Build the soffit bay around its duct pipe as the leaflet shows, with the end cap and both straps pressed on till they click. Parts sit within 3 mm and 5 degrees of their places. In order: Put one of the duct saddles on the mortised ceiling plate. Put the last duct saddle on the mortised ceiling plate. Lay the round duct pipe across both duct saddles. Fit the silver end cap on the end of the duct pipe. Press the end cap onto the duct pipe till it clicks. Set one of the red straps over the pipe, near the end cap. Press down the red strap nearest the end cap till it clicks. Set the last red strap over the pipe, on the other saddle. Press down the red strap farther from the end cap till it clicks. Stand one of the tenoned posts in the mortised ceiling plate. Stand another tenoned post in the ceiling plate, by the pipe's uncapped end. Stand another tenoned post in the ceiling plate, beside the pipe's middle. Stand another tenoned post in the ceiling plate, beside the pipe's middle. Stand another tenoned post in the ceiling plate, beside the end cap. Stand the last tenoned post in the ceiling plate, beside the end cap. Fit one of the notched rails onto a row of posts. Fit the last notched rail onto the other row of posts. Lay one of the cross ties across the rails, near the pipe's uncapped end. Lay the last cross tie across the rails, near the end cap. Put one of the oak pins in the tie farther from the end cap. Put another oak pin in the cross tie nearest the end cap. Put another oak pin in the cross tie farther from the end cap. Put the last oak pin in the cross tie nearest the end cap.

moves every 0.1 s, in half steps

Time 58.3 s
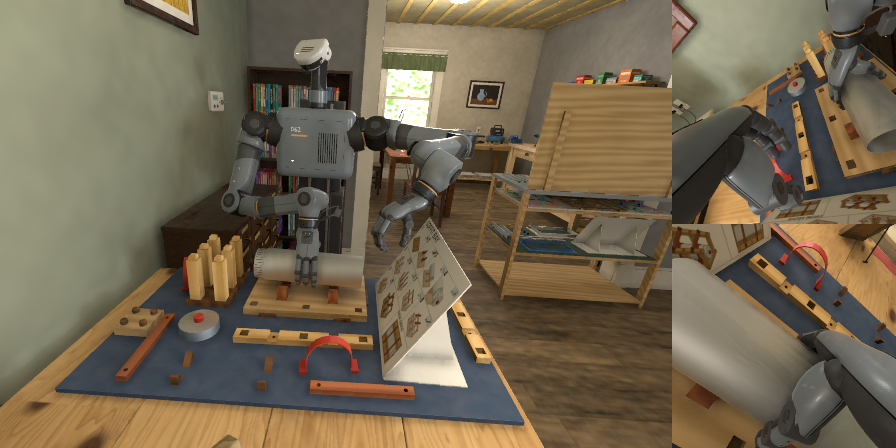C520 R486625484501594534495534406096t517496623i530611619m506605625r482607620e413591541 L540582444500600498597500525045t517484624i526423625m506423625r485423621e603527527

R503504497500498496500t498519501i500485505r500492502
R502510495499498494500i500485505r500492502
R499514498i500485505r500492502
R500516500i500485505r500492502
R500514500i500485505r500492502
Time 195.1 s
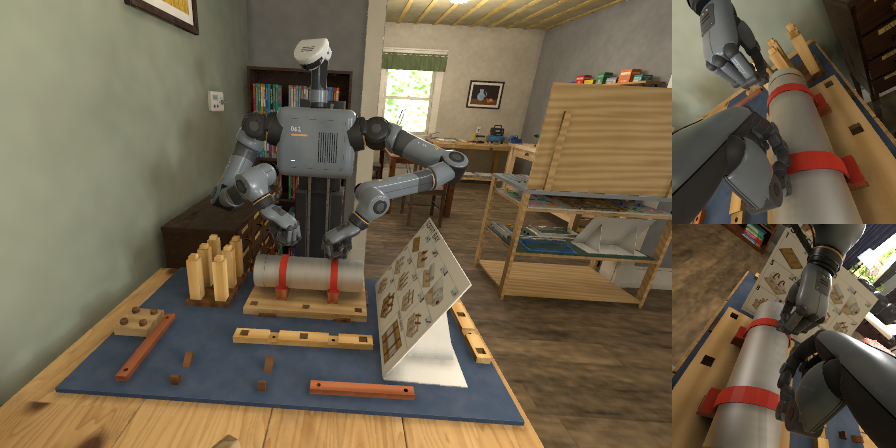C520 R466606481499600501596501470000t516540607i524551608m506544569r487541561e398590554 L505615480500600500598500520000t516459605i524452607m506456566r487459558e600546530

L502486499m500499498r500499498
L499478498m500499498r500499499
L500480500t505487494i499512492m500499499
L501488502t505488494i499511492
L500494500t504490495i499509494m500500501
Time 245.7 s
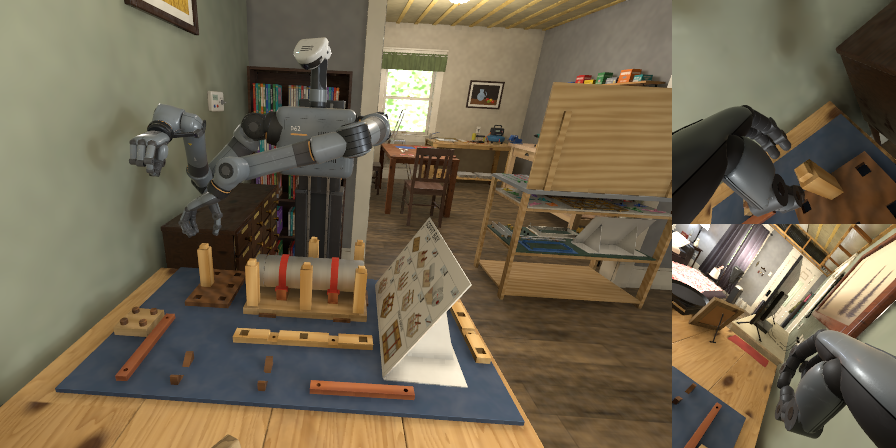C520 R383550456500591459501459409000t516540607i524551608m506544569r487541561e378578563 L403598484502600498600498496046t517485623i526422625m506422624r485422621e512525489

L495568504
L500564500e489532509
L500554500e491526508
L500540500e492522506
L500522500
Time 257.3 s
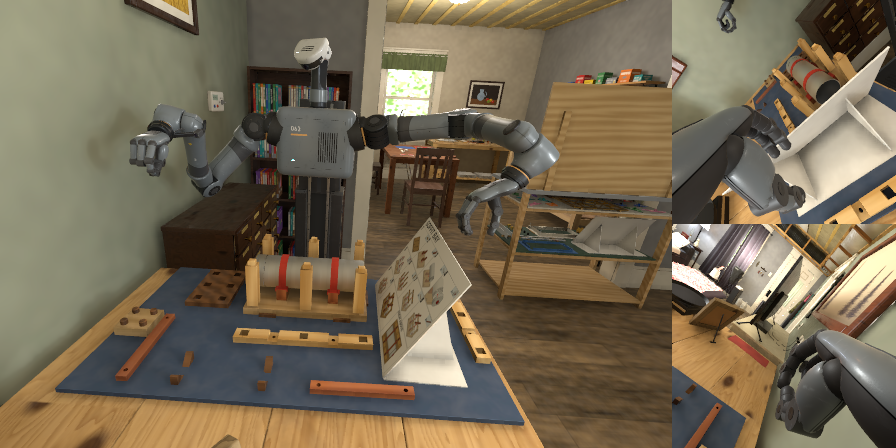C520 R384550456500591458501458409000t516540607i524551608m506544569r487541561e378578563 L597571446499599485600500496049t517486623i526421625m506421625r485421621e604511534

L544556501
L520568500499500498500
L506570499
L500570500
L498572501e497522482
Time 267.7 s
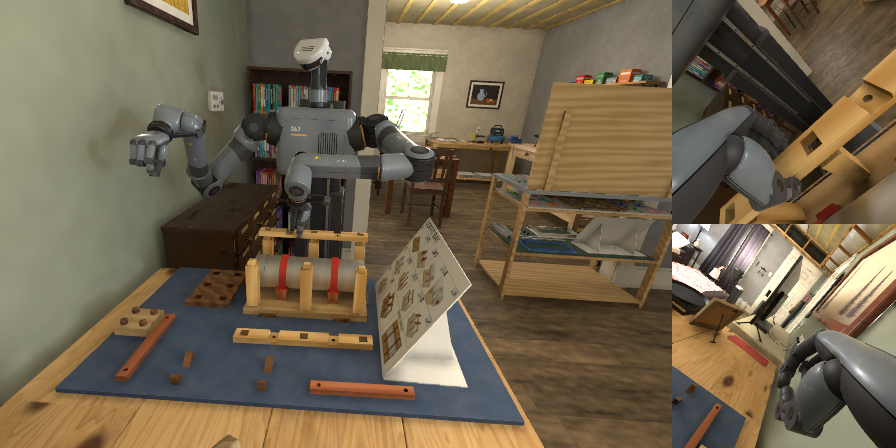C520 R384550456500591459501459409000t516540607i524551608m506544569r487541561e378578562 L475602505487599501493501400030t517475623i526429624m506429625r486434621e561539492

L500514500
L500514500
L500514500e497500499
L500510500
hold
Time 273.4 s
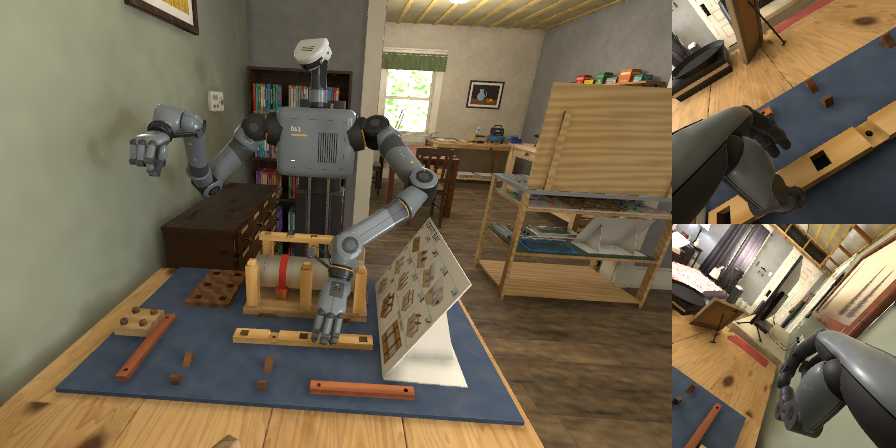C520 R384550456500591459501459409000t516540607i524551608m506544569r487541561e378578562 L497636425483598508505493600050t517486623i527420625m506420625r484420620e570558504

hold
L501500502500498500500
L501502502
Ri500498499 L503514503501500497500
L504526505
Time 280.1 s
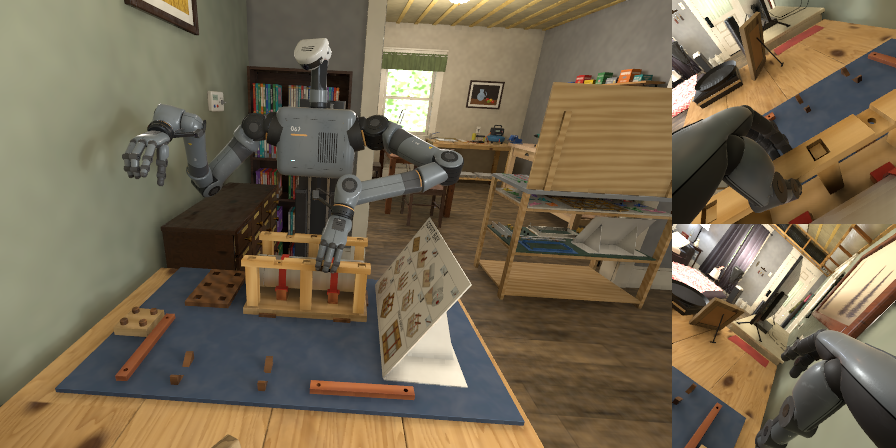C520 R384550456500591459501459409089t516493623i529605624m506593625r484589623e378578562 L496605456481598506508495600030t517478623i526431625m506431624r485431621e590544514

Rt501494498m500514499r499514498
Rr499507498
hold
Rm500502500
Rt500507502i500498501m500497501r500498500 Lt502474493i499515496m500507498r500503499
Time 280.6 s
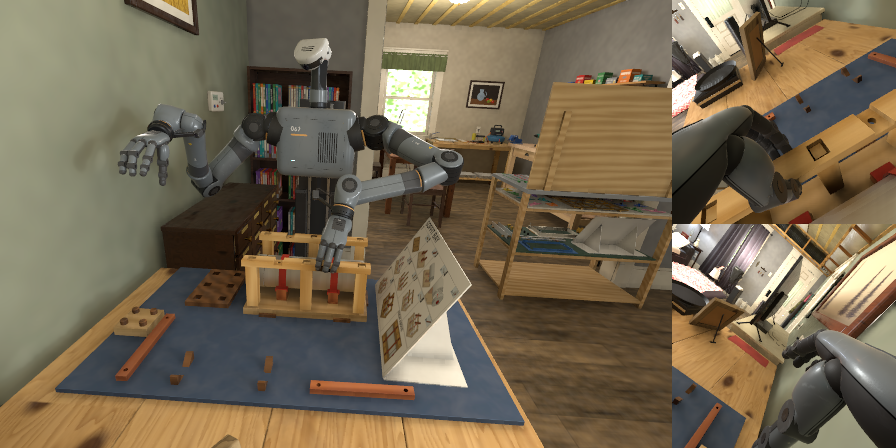C520 R384550456500591458501458409096t517487622i529606623m506607624r482607621e378578562 L496605456481598506508495600030t517478623i526431625m506431624r485431621e590544514

R499506494502506499500t500514502i499493501m500491500r501492500 Lt501489498i500506499m500503499r500501500
R503512486504514498500t500518502i499489501m500488500r501488500 Lt500501500i500499500m500499500r500499500
R505524476506524498500i499488501m500489500r501488500 Lt500501500i500499500m500499500r500499500
R506532465507532497500t500511500i499488500m500488500r501488500 Lt500501500i500499500m500498500r500498500
R507542456511542495500t500512500i499488500m500488500r501488500 Lt500501500i500498500m500498500r500498500
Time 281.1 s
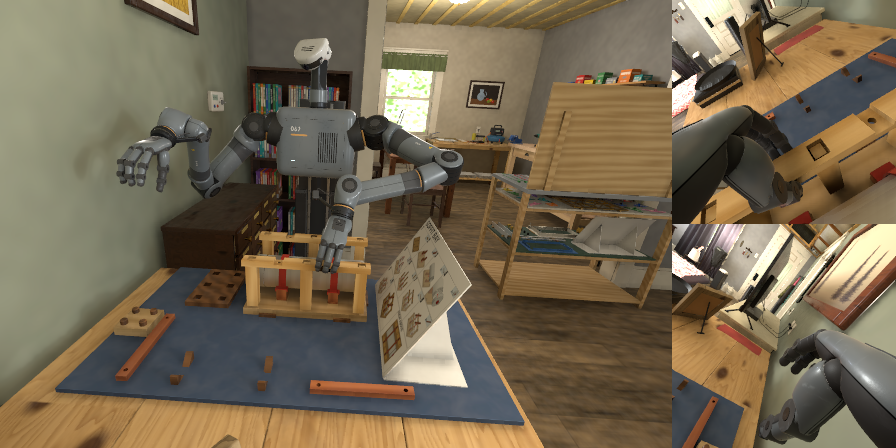C520 R384555452496593463485462408068t517507624i528591625m506592625r483591621e380579558 L496605456481598506508495600035t517480623i526429625m506429625r485430621e590544514

R508550449513548494500t500513500i499490500m500488500r501488500 Lt500504500i500495500m500496500r500495500
R509552446512550493500t500505500i499489500m500488500r501488500 Lt500507500i501492500m500493500r499492500
R509552444512552493500t500502500i499490500m500495500r500495500 Lt500505500i501494500
R508550447512552493500t500502500i500495500m500495500r500495500 L500488500t500502500
R508552447509552492500i500497500m500497500 L500472500
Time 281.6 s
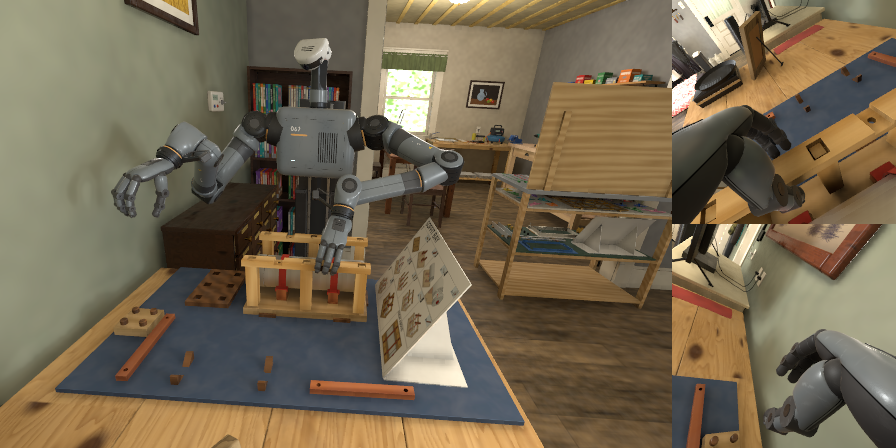C520 R386569438488597478442475422043t517517624i526575625m506577625r485577621e388579540 L496605456481598507508495600048t517486623i526421625m506422625r485421621e590544514

R507552445509552492500t500500499i500498500m500499500 L500446500
R507552445509552490500t500505499i500495499m500498499 L501424502i500501500
R508552447509552490500t499501500i500500499m500499500 L502410499e508448492
R508554447509552490500i500501500 L502402499e508442492
R507552445508550488500 L506396498499506498500e507440497
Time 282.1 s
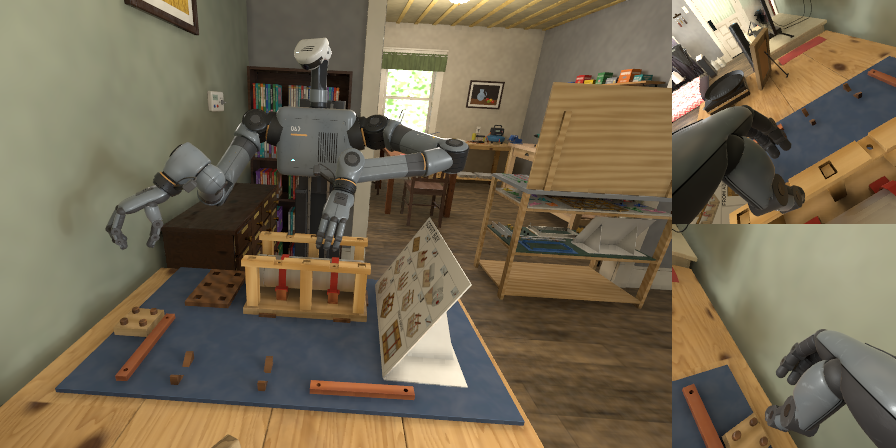C520 R388583424490599492410488458037t517520624i526573624m506574624r485575621e402573520 L496584456481598506508495600048t517486623i526422625m506421625r485421621e592533512

R505552446508550488500 L511398495498512496500e511444504
R505548452506546489500 L518400490498520494500e513440510
R504542459504542489500 L525402487494526492500e516440517
R504532468503532492500 L530402483494532492500e513444520
R502520480502520495500 L535406480493536490500e512448523
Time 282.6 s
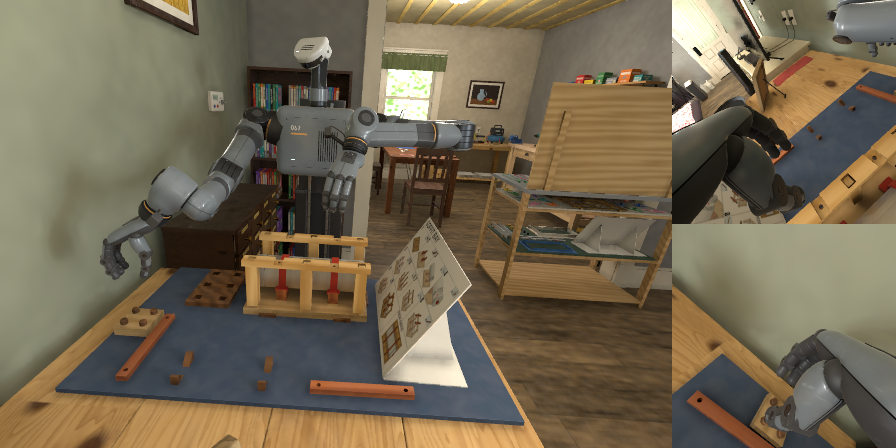C520 R389595412498600501400498496038t516519624i526574625m506574625r485575621e417556503 L502558453488599506527498596047t517486623i526422625m506421625r485421621e596517516

R501514491500510496500 L539408479492538491500
L539408479491540489500
R500502500 L536422482493538488500
L531436482493534490500
L524454485495526493500
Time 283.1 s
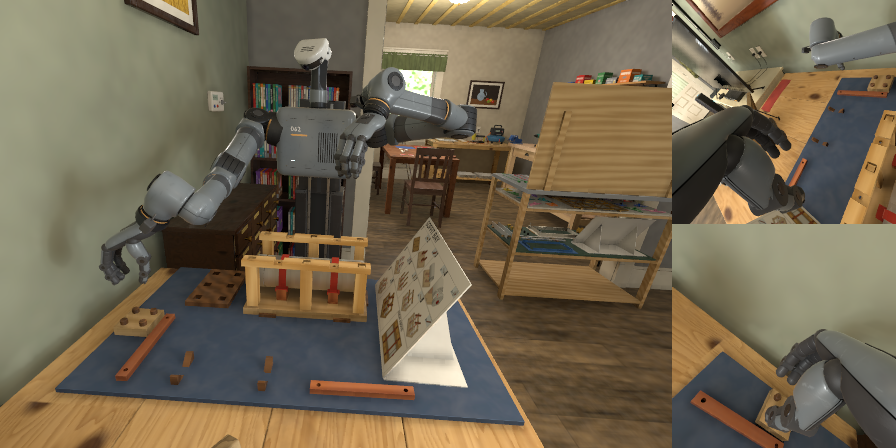C520 R389596411500600501400500501038t516519624i526574625m506574625r485575621e419553501 L512536448499600501558500581047t517486623i526422625m506421625r485421621e597509520

L518468490497516497500
L509484496499508498500
hold
hold
L500500500
hold
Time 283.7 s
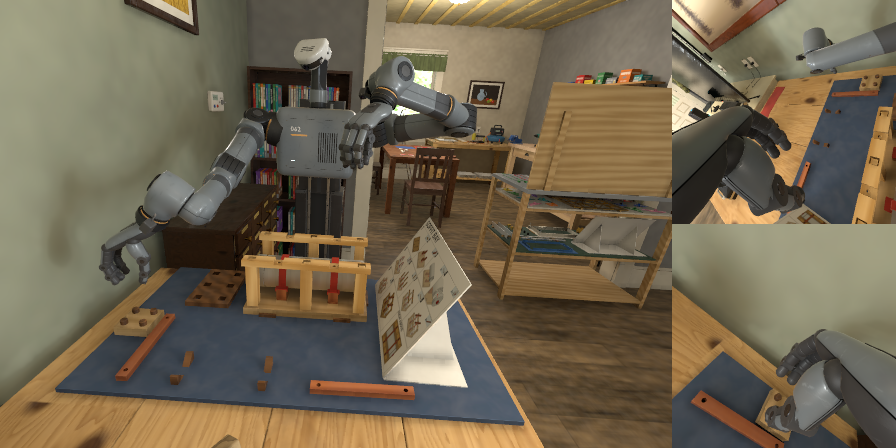C520 R389597411500600501400500501038t516519624i526574625m506574625r485575621e419553501 L515531447501600500564500577047t517486623i526422625m506421625r485421621e597508520

R500504500 L500504500
R500516500e500516500 L500516500e501512502
R500530500e498532501 L500530500e501528502
R500542500e498542501 L500542500e501542502
R500550500e503544501 L499550498e501546502
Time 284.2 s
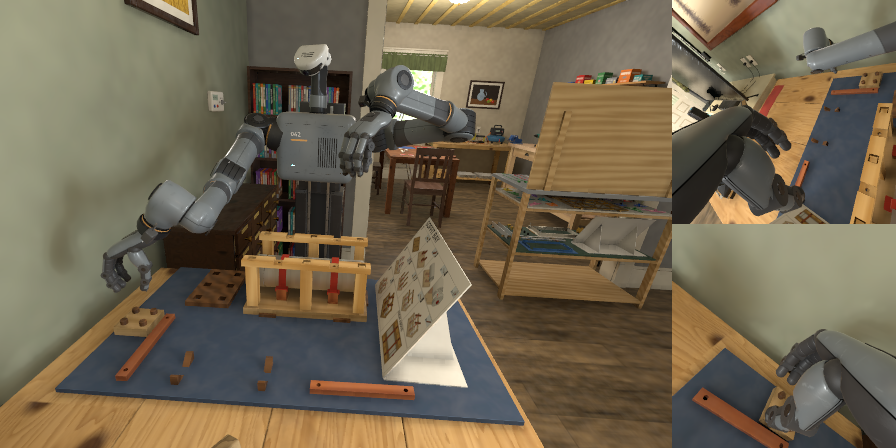C520 R389603411500600501400500500038t516519624i526574625m506574625r485575621e419558501 L515537447501600499564500577047t517486623i526422625m506421625r485421621e597513520

R500554500e503544501 L500554500e501546502
R500548500e500542500 L501548502e501544502
R500540500e500542500 L501542502e500542500
R500538500e500542500 L498538501e500542500
R500542500e500544500 L500542500e500542500
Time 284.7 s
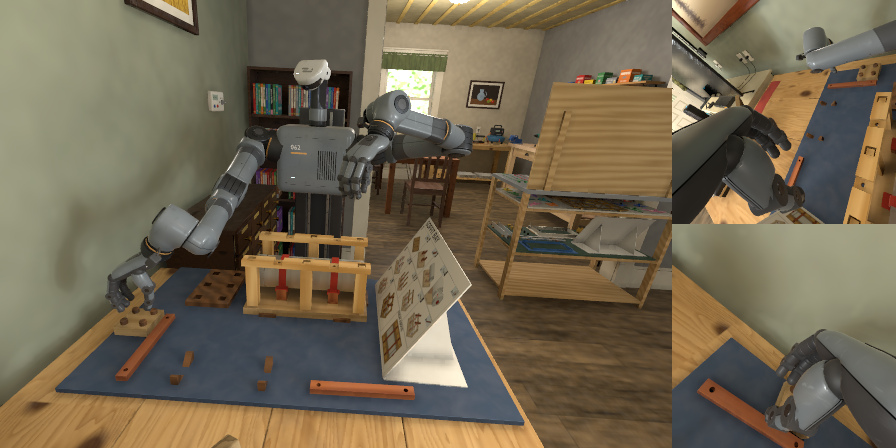C520 R389615411500600501400500500038t516519624i526574625m506574625r485575621e419570501 L515550447501600499564500577047t517486623i526422625m506421625r485421621e598525520

R500546500e500546500 L500546500e500544500
R500546500e500546500 L500544500e500546500
R500544500e500546500 L500542500e500546500
R500542500e500546500 L500544500e500546500
R501540502e498546501 L500540500e500544500
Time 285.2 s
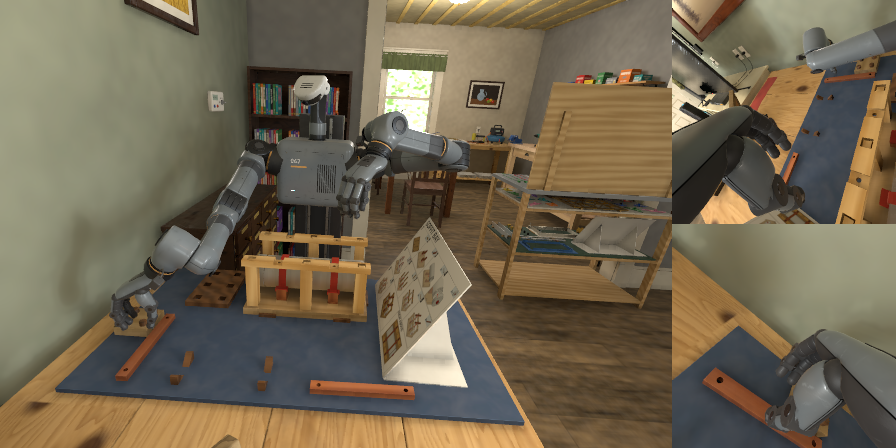C520 R389628411500600501400500500038t516519624i526574625m506574625r485575621e419582501 L515562447501600500564500577047t517486623i526422625m506421625r485421621e597537520

R501532502e498542501 L500532500e499540498
R498518501e498526501 L500518500e499526498
Re499510498
hold
hold
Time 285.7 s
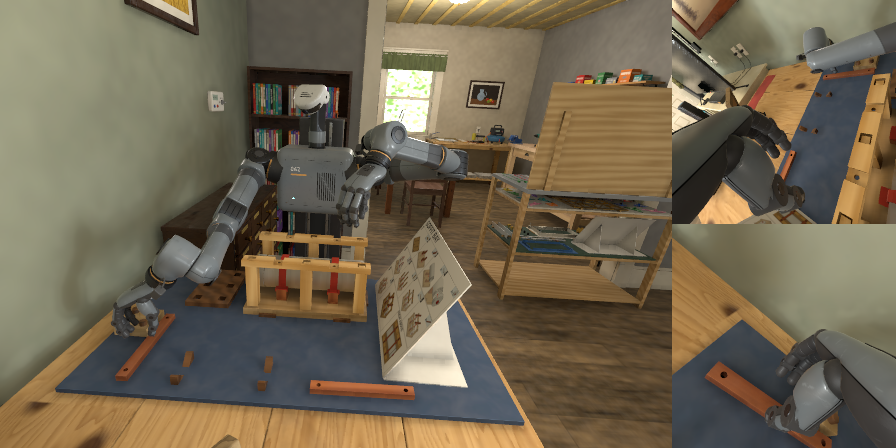C520 R389632411500600501400500501038t516519624i526574625m506574625r485575621e419588501 L515567446501600500564500577047t517486623i526422625m506421625r485421621e597543520

hold
hold
R502512499
R503522501
R503524501
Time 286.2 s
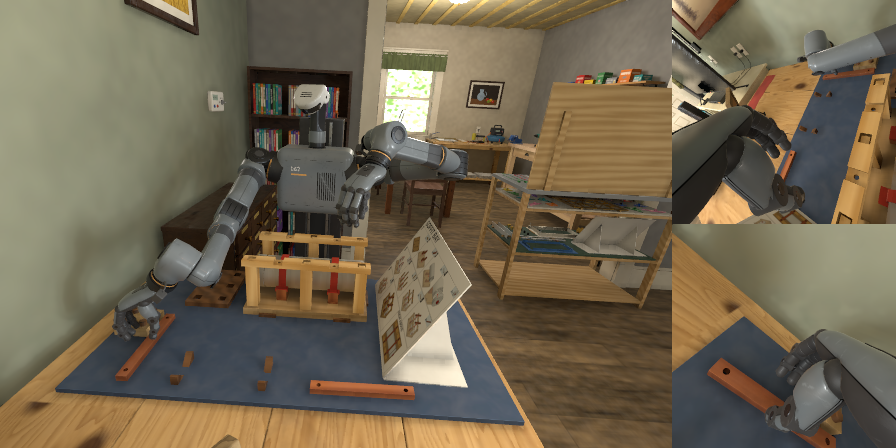C520 R390635411500600501400500500038t516519624i526574625m506574625r485575621e419589501 L515567446501600500564500577047t517486623i526422625m506421625r485421621e597543520

R500524500
hold
R498504501
hold
hold
R500510500
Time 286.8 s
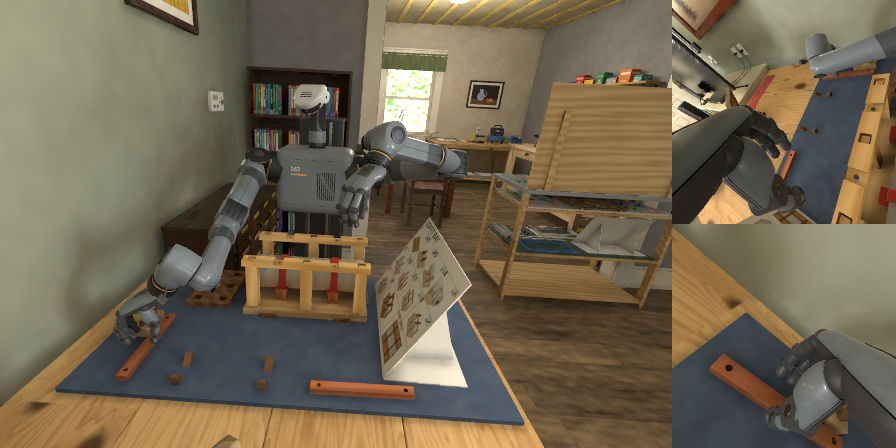C520 R390637411500600501400500500038t516519624i526574625m506574625r485575621e420589501 L515567446501600500564500577047t517486623i526422625m506421625r485421621e597543520

R499518503500502500500
R501524502
R499528503
R500526500
R500522500
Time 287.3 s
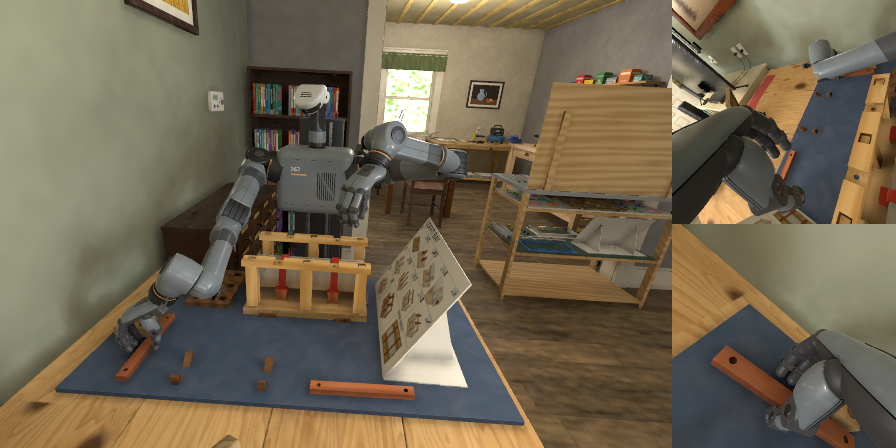C520 R389644411500600501400500501038t516519624i526574625m506574625r485575621e421589501 L515567446501600500564500577047t517486623i526422625m506421625r485421621e597543520

hold
hold
Rt501500500
hold
Rt501503500i500497500m500497500r500497500
Rt501505500i500495500m500495500r500495500
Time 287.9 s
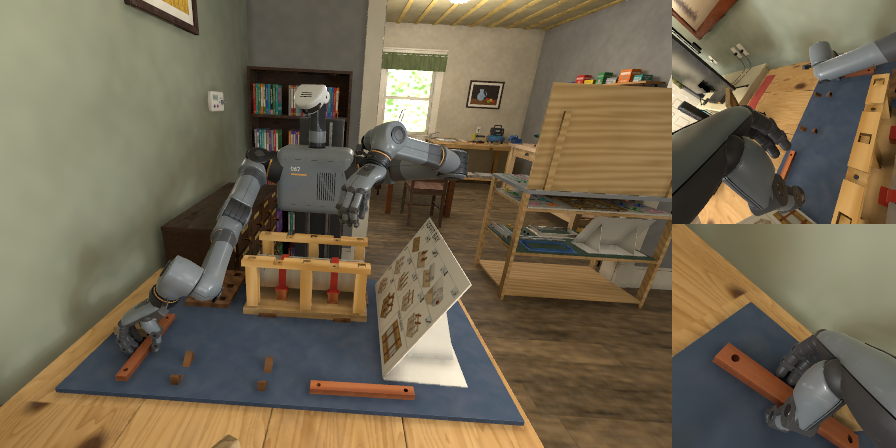C520 R389644411500600501400500501036t516520624i526573625m506573625r485573621e422589500 L515567447501600500564500577047t517486623i526422625m506421625r485421621e597543520

Rm500495500r500495500
Rt500505500i500495500m500495500r500495500
R498504501500500500500t500505500i500495500m500495500r500495500
Rt500506500i500495500m500495500r500495500
Rt500506500i499495500m500495500r500495500
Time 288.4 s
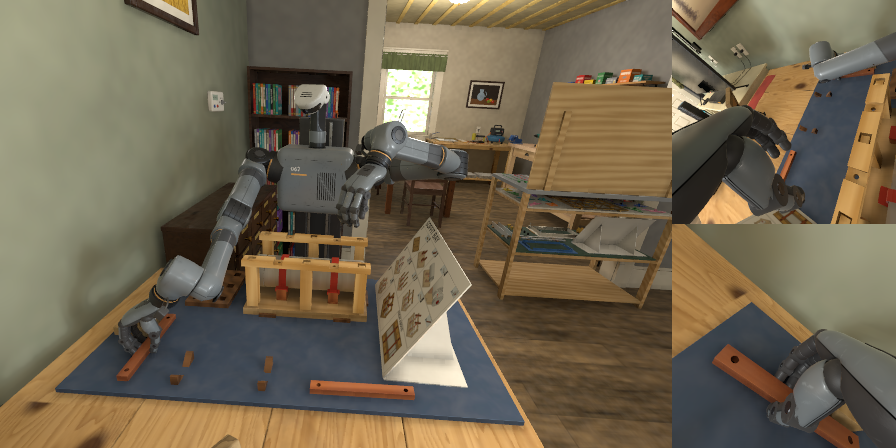C520 R390644411500600501400500501023t516524624i525565625m506565625r486565621e422589501 L515567447501600500564500577047t517486623i526422625m506421625r485421621e597543520

Rt500507500i499495500m500495500r500495500
Rt500503500i499494500m500494500r500495500
Rt501509498i500497499m500498499
Rt502521494i499491497m500496498r500497499
Rt504533488i499486494m500494496r500496498
